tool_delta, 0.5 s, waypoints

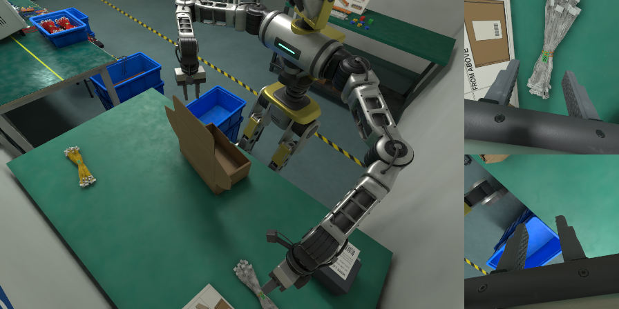R -115 605 758, 0 100 0, -95 0 -33, 36. L 173 679 89, -30 93 -23, 74 37 56, 54. Base. Camera 787, 7 79 61, 100 -9 0

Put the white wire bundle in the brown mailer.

R500500500 L499504535500500500492 B500500500
